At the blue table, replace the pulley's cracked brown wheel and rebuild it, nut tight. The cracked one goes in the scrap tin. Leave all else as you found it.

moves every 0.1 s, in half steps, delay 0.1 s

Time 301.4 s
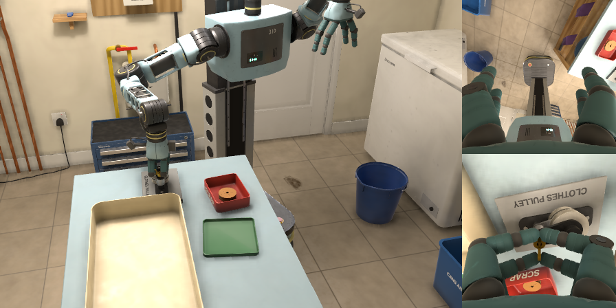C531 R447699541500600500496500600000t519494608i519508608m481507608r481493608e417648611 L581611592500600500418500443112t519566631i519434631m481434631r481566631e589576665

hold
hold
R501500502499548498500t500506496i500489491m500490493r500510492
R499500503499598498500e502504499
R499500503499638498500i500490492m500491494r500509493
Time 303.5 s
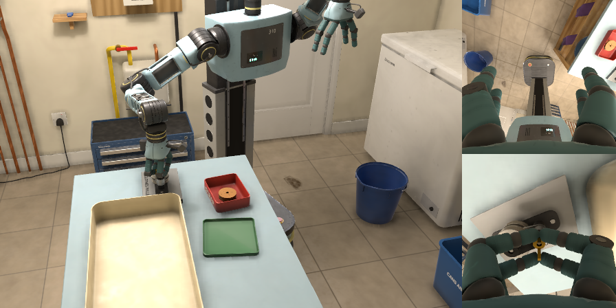C531 R446699541500600500472500404000t519493608i519508608m481507608r481493608e420657612 L581611592500600500418500443112t519566631i519434631m481434631r481566631e589576665

R501500502498662501500e499498498
R501500502498662501500
R501500502498662501500e496494498
R500500500499662498500e501498497
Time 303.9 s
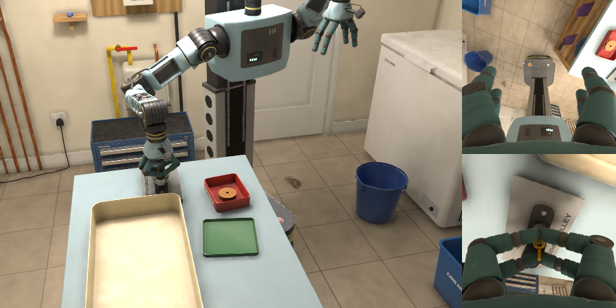C531 R447699541500600500413500451000t519493608i519508608m481507608r481493608e421658612 L581611592500600500418500443112t519566631i519434631m481434631r481566631e589576665

R500500500499662498500
R500500500500662500500
R501500502500654500500
R501500502500612500500e515520497
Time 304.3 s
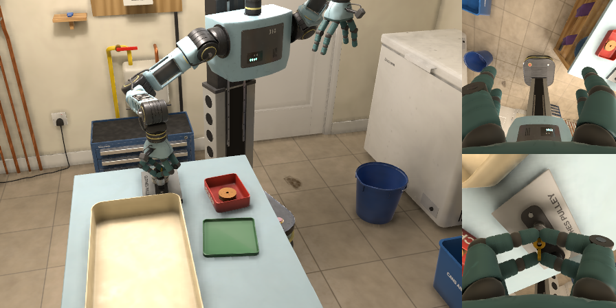C531 R447699541500600500407500536000t519493608i519508608m481507608r481493608e421659612 L581611592500600500418500443112t519566631i519434631m481434631r481566631e589576665

R501500502500566500500t500504498i500493496m500494496r500506496
Rt500501500i500498499m500498499r500502499
Rt500499500i500501500m500501500r500499500
R499500503500504500500t500497500i500503500m500503500r500497500
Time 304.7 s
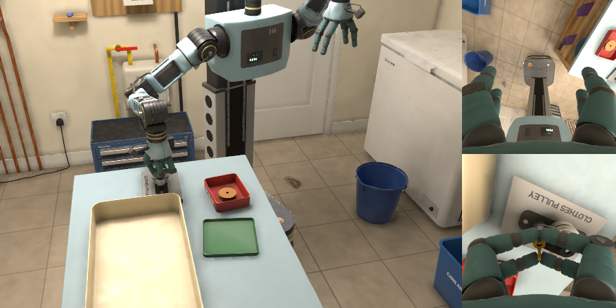C531 R447699541500600500443500582000t519493608i519508608m481508608r481493608e423662612 L581611592500600500418500443112t519566631i519434631m481434631r481566631e589576665

R499500503500494500500t500495500i500505500m500505500r500495500
R499500503500450500500t500487500i500514500m500514500r500485500
R501498502500402500500t500487500i500512500r500487500
R499496503500364500500t500492500i500508500m500508500r500491500
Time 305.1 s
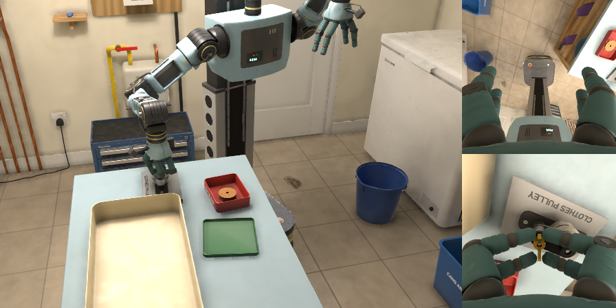C531 R447700541500600500443500582007t519489609i519512608m481512608r481489609e423662612 L581611592500600500418500443112t519566631i519434631m481434631r481566631e589576665

R499496503500346500500e479464497
R499498503500338500500
R501498502500336500500
R501498502500334500500
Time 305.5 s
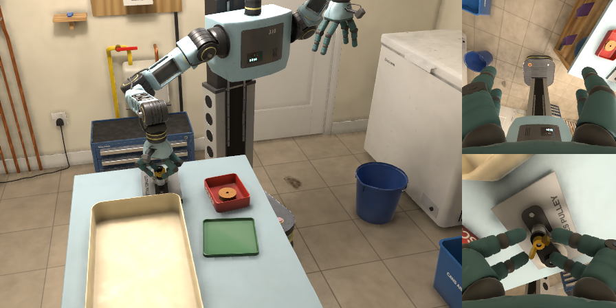C531 R446700541500600500401500515027t519479609i519522609m481522609r481478609e420657612 L581611592500600500418500443112t519566631i519434631m481434631r481566631e589576665

R501498502500336500500e487470499
R501498504500336500500
R499498503499336498500
R501498504500334500500
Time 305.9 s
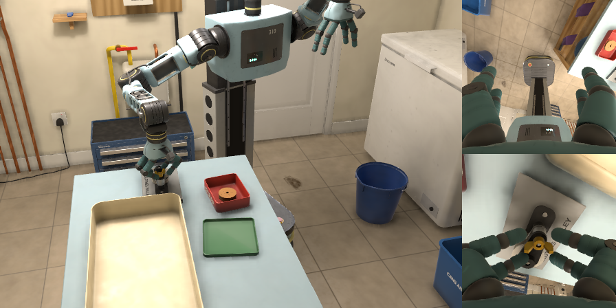C531 R447700540500600500420500440027t519479609i519522609m481522609r481478609e418652611 L581611592500600500418500443112t519566631i519434631m481434631r481566631e589576665

R501498502500334500500e492476496
R501498502500336500500
R501498502500344500500t500505500i500496500m500495500r500505500
R499498503500384500500
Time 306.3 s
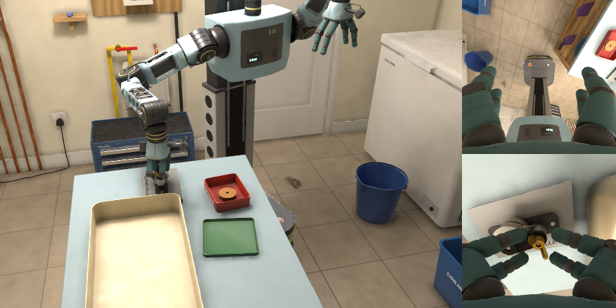C531 R447700541500600500497500400027t519479609i519522609m481522609r481478609e417649611 L581611592500600500418500443112t519566631i519434631m481434631r481566631e589576665

R499498503500432500500i500496500
Rt500505500i500496500m500496500r500505500
Ri500496501m500496501r500505501
Rt500505501i500496501m500496501
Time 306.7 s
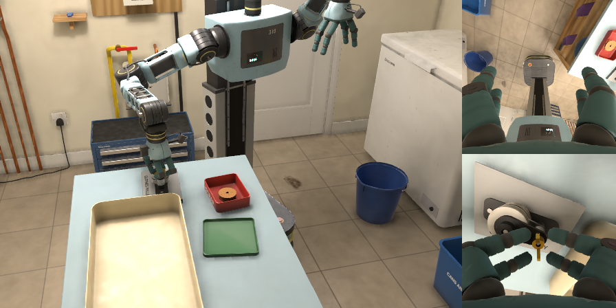C531 R447700540500600500555500416017t519484609i519517608m481517609r481483609e416648611 L581611592500600500418500443112t519566631i519434631m481434631r481566631e589576665

Rt500505500i500495500m500495500r500505500
Rt500505500i500495500m500495500r500505500
Rt500505500i500495500m500495500r500505500
Rt500499500i500495500m500495500r500505500
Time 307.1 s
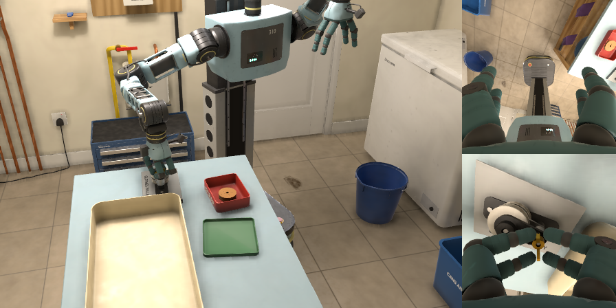C531 R447700540500600500556500417006t519490609i519512609m481511609r481489609e416648611 L581611592500600500418500443112t519566631i519434631m481434631r481566631e589576665

R502498503500508500500t500499500i500495500m500495500r500505500
R502498503500550500500i500497500m500500499r500500499
R502498503500598500500t500504498i500497497m500497497r500504496e502502499
R501498504500636500500t500507496i500495495m500493494r500508494
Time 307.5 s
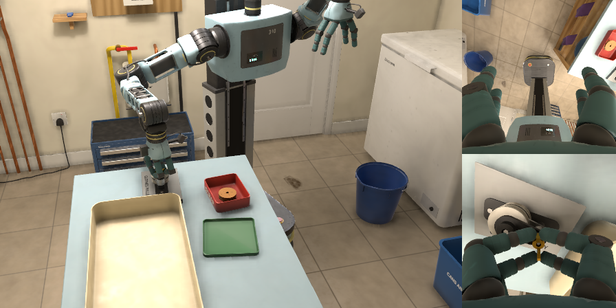C531 R446700540500600500554500416002t519490609i519508609m481508610r481492610e417648611 L581611592500600500418500443112t519566631i519434631m481434631r481566631e589576665

R502498503500654500500t500509494i500492493m500489492r500510492
R501496502500660500500t500507495
R501496502500664500500e508516497
R501496502500664500500m500491493
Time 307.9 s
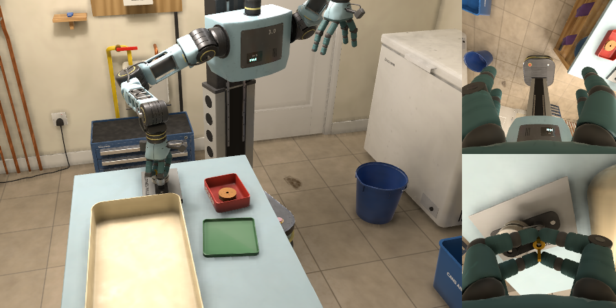C531 R446700541500600500476500403000t519492608i519507608m481507609r481493609e417650611 L581611592500600500418500443112t519566631i519434631m481434631r481566631e589576665

R501496502498666501500
R501496502498666501500
R501496502500664500500e513524498
R501496502500664500500
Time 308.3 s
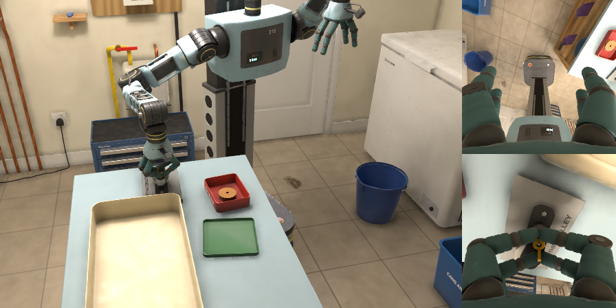C531 R446700541500600500409500458000t519492608i519507608m481507609r481493609e419654612 L581611592500600500418500443112t519566631i519434631m481434631r481566631e589576665

R501496502500664500500
R501496502500666500500e518528498
R501496502500658500500
R501496502500616500500
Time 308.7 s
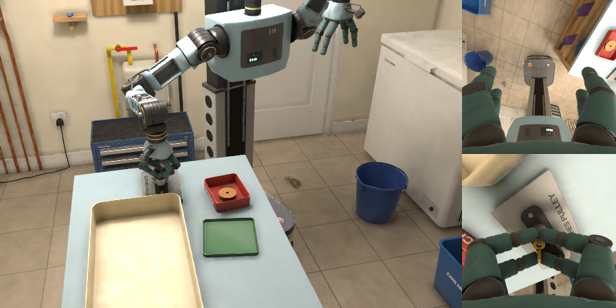C531 R447700541500600500410500545000t519492608i519507608m481508609r481493609e421659612 L581611592500600500418500443112t519566631i519434631m481434631r481566631e589576665

Rt500505497i500494496m500493495r500506496
R501496502499530503500t500502499i500498498m500498498r500502498
Rt500499500i500501500m500501500r500499500
R501496502500504500500t500497500i500503500m500503500r500497500
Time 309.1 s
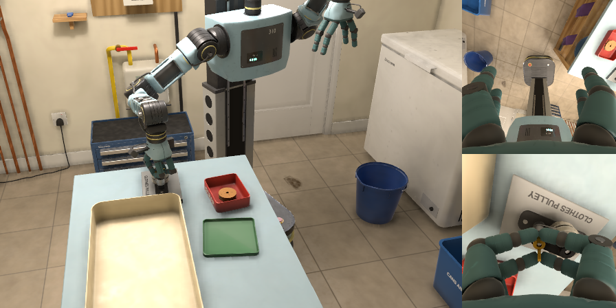C531 R447700541500600500442500581000t519492609i519507608m481508609r481493609e423662612 L581611592500600500418500443112t519566631i519434631m481434631r481566631e589576665

R499498503500492500500t500495500i500505500m500505500r500495500
R499498503500450500500t500487499i500514499m500513499r500486499
R499498503500402500500t500489500i500513500r500488500
R499498503500364500500i500508500m500508500e479466497
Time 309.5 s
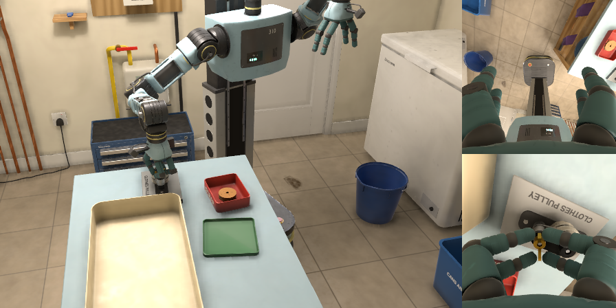C531 R447700541500600500439500579011t519486609i519513609m481514609r481487609e423661612 L581611592500600500418500443112t519566631i519434631m481434631r481566631e589576665

R499498503500346500500
R501498502500340500500
R502498503500336500500
R502498503500336500500e486468497
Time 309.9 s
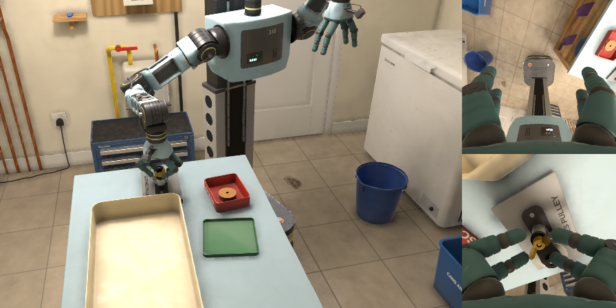C531 R447700541500600500401500514027t519479609i519521609m481522609r481479609e420657612 L581611592500600500418500443112t519566631i519434631m481434631r481566631e589576665

R499498503500336500500
R499498503500336500500
R499498503500334500500
R501498502500334500500
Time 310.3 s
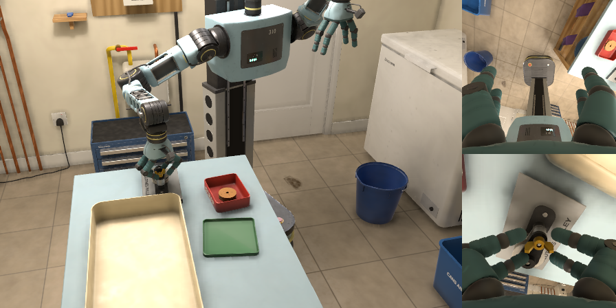C531 R447700541500600500427500432027t519479609i519521609m481522609r481479609e418652611 L581611592500600500418500443112t519566631i519434631m481434631r481566631e589576665

R501498502500334500500e492474496
R499498503500336500500
R501498504500344500500t500505500i500495500m500495500r500505500
R501498504500384500500
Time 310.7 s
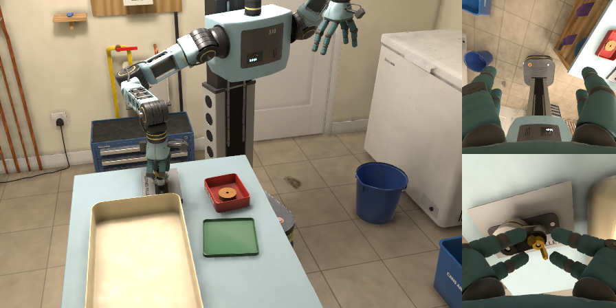C531 R447700540500600499508500400027t519479609i519521609m481522609r481478609e417649611 L581611592500600500418500443112t519566631i519434631m481434631r481566631e589576665

R501496502500432500500t500505500m500495500r500505500
R501496502t500505500i500495500m500495500r500505500
Rt500505500i500495500m500495500r500505500
Rt500505500i500495500m500495500r500505500
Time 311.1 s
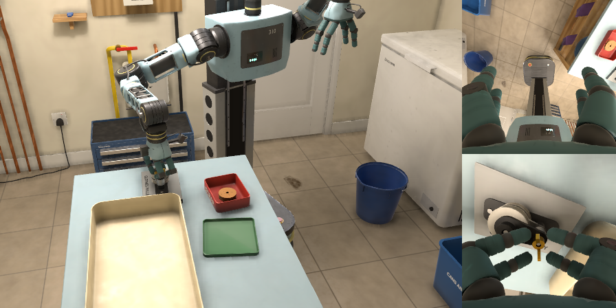C531 R447700541500600500555500417016t519484609i519516609m481516609r481484609e416648611 L581611592500600500418500443112t519566631i519434631m481434631r481566631e589576665

Rt500505500i500495500m500495500r500505500
Rt500505500i500495500m500495500r500505500
Rt500505500i500495500m500495500r500505500
R499498503500508500500t500499500i500495500m500495500r500505500
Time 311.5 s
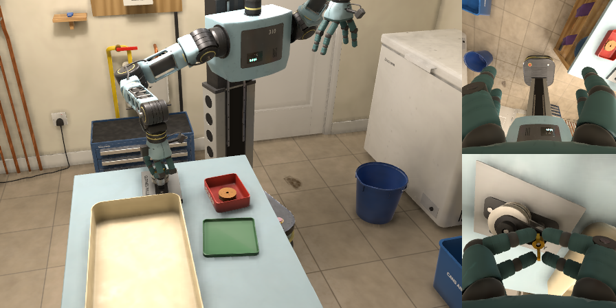C531 R447700541500600500556500417005t519490609i519511609m481511609r481489609e416648611 L581611592500600500418500443112t519566631i519434631m481434631r481566631e589576665

R501500502500550500500i500498500m500499500r500499500
R501500502500598500500t500503498i500497497m500497497r500503497e503504498
R499500503500636500500t500507496i500495495m500493494r500507494
R501500504500654500500t500509494i500492493m500490492r500510492
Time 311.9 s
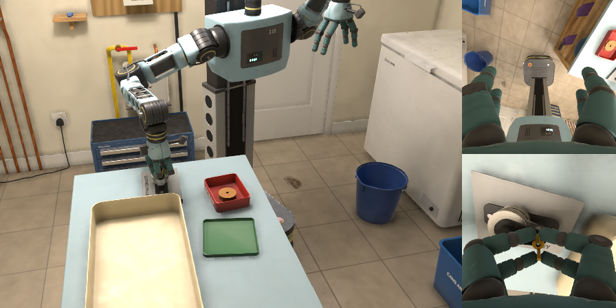C531 R447700540500600500545500411002t519489609i519507609m481509610r481491610e417648611 L581611592500600500418500443112t519566631i519434631m481434631r481566631e589576665

R499498503500662500500t500507495m500491493r500509493e506514498
R501498502500664500500
R501498502500664500500t500506496r500508494
R501498502500664500500
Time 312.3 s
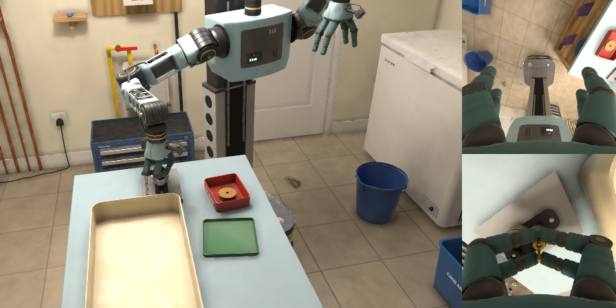C531 R447700541500600500455500411000t519493608i519507608m481507608r481493608e417651611 L581611592500600500418500443112t519566631i519434631m481434631r481566631e589576665

R499498503500666500500e510522501
R499498503500666500500
R501498502498666501500
R502498503500664500500
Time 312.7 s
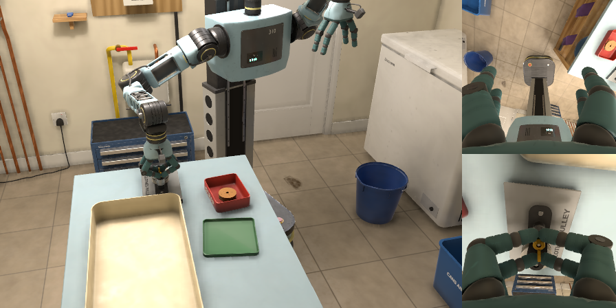C531 R447700541500600500402500479000t519493608i519507608m481507608r481493608e419655612 L581611592500600500418500443112t519566631i519434631m481434631r481566631e589576665

R502498503500664500500e516530499
R502498503500656500500
R502498503500616500500
Rt500504497i500494496m500493495r500506496
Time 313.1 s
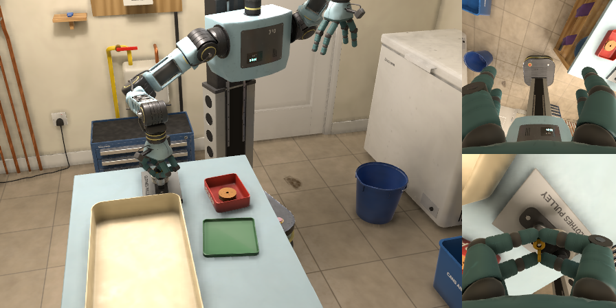C531 R446700541501600500422501563000t519493608i519507608m481507608r481493608e422660612 L581611592500600500418500443112t519566631i519434631m481434631r481566631e589576665

R501498502500530500500t500501499i500498499m500498499r500502499
Rt500499500i500501500m500501500r500499500
Rt500497500i500503500m500503500r500497500
R501498502501492502500t500495500i500505500m500505500r500495500
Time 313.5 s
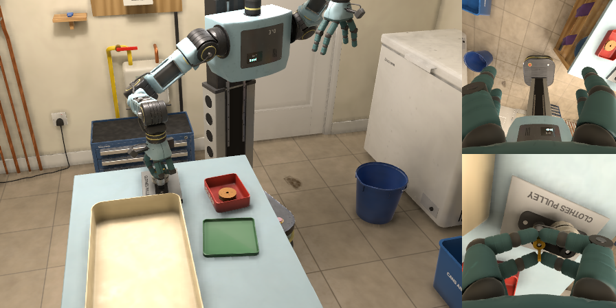C531 R447700541501600500444500583000t519492608i519508608m481509609r481492608e423662612 L581611592500600500418500443112t519566631i519434631m481434631r481566631e589576665

R501498502501450502500t500487500i500514500m500513500r500486500
R499498503498402501500m500513499r500488500
R501498504500364500500i500509500m500508500r500491500e481466500
R501498504500346500500t500498500
